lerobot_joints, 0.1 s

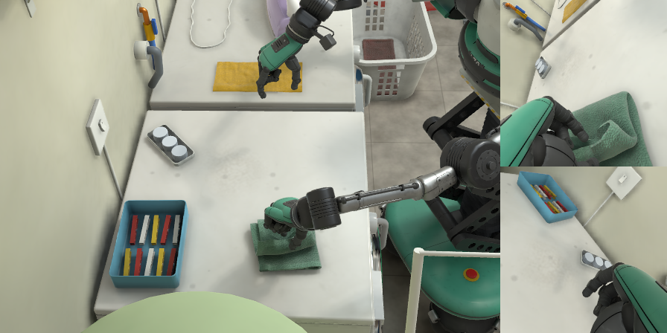R joints 86 30 -54 97 48 -98 50, 599 -96 157, 0 0 -100, 100 0 0, 41, tips 15 8 124, 15 85 125, 6 43 74, -10 40 66, -22 39 60. L joints 88 20 -32 31 71 -88 -86, 705 238 55, 19 5 -98, -11 99 2, 11, tips 15 -28 124, 15 -66 125, 6 -43 73, -10 -41 63, -21 -39 59. Torso joints 187. Camera 965 990 1166, -17 -65 -74, -95 32 -7
{"right_j1.pos": 86.1, "right_j2.pos": 30.3, "right_j3.pos": -53.7, "right_j4.pos": 97.5, "right_j5.pos": 47.7, "right_j6.pos": -97.5, "right_j7.pos": 49.9, "right_grip.pos": 42, "right_thumb_x.pos": 15.4, "right_thumb_y.pos": 8.1, "right_thumb_z.pos": 124.1, "right_index_x.pos": 15.3, "right_index_y.pos": 84.5, "right_index_z.pos": 125.0, "right_middle_x.pos": 6.2, "right_middle_y.pos": 43.1, "right_middle_z.pos": 74.0, "right_ring_x.pos": -9.8, "right_ring_y.pos": 40.0, "right_ring_z.pos": 66.1, "right_little_x.pos": -21.6, "right_little_y.pos": 38.8, "right_little_z.pos": 59.6, "left_j1.pos": 87.6, "left_j2.pos": 19.7, "left_j3.pos": -31.9, "left_j4.pos": 30.5, "left_j5.pos": 71.1, "left_j6.pos": -88.1, "left_j7.pos": -86.4, "left_grip.pos": 12, "left_thumb_x.pos": 15.2, "left_thumb_y.pos": -28.1, "left_thumb_z.pos": 124.3, "left_index_x.pos": 15.1, "left_index_y.pos": -65.8, "left_index_z.pos": 124.9, "left_middle_x.pos": 6.3, "left_middle_y.pos": -43.1, "left_middle_z.pos": 72.9, "left_ring_x.pos": -9.8, "left_ring_y.pos": -40.6, "left_ring_z.pos": 62.9, "left_little_x.pos": -21.4, "left_little_y.pos": -39.4, "left_little_z.pos": 58.5, "t1.pos": 187.1}

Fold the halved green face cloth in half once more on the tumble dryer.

{"right_j1.pos": 86.1, "right_j2.pos": 30.3, "right_j3.pos": -53.7, "right_j4.pos": 97.5, "right_j5.pos": 47.7, "right_j6.pos": -97.5, "right_j7.pos": 49.9, "right_grip.pos": 42, "right_thumb_x.pos": 15.4, "right_thumb_y.pos": 8.2, "right_thumb_z.pos": 124.1, "right_index_x.pos": 15.4, "right_index_y.pos": 84.7, "right_index_z.pos": 125.0, "right_middle_x.pos": 6.2, "right_middle_y.pos": 43.2, "right_middle_z.pos": 74.2, "right_ring_x.pos": -9.9, "right_ring_y.pos": 40.0, "right_ring_z.pos": 66.0, "right_little_x.pos": -21.4, "right_little_y.pos": 38.7, "right_little_z.pos": 59.5, "left_j1.pos": 89.8, "left_j2.pos": 20.3, "left_j3.pos": -31.4, "left_j4.pos": 29.9, "left_j5.pos": 71.0, "left_j6.pos": -89.0, "left_j7.pos": -86.6, "left_grip.pos": 38, "left_thumb_x.pos": 15.2, "left_thumb_y.pos": -10.2, "left_thumb_z.pos": 124.3, "left_index_x.pos": 15.1, "left_index_y.pos": -83.8, "left_index_z.pos": 124.9, "left_middle_x.pos": 6.0, "left_middle_y.pos": -43.1, "left_middle_z.pos": 73.8, "left_ring_x.pos": -10.0, "left_ring_y.pos": -40.6, "left_ring_z.pos": 64.1, "left_little_x.pos": -21.1, "left_little_y.pos": -39.6, "left_little_z.pos": 59.1, "t1.pos": 187.1}
